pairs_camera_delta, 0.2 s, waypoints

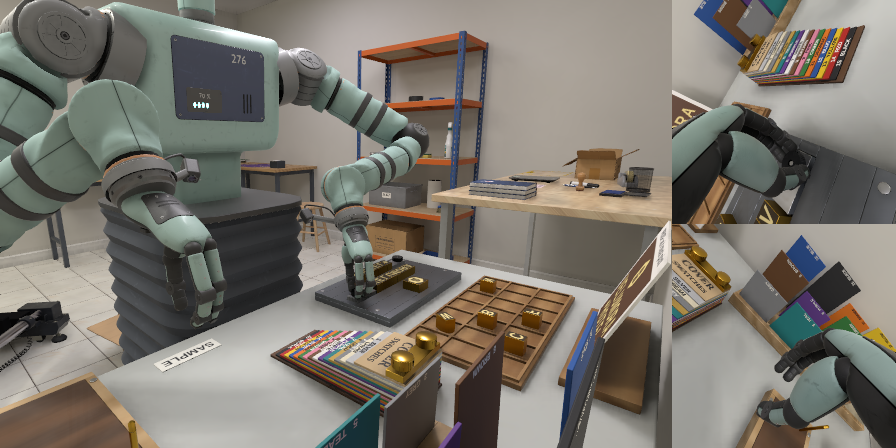R -141 81 373, 1 98 22, 76 14 -64, 33, tips 12 16 104, 18 62 105, 4 62 105. L 39 118 689, 1 97 22, -36 -20 91, 17, tips 17 -25 104, 20 -56 106, 5 -54 104. Base. Camera 303, 0 -98 -22

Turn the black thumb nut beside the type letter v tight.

R: position x=+0 y=+0 z=+0 grip=+1 thumb thumb_x=+0 thumb_y=+0 thumb_z=+0 index index_x=+0 index_y=+0 index_z=+0 middle middle_x=+0 middle_y=-1 middle_z=+0 | L: position x=+0 y=+0 z=+0 rotation rx=+0.2 ry=+23.3 rz=+5.9 grip=-16 thumb thumb_x=-4 thumb_y=-21 thumb_z=-8 index index_x=-1 index_y=+16 index_z=-5 middle middle_x=+0 middle_y=+9 middle_z=-4 | base forward=+0 left=+0 turn_left=+0.0
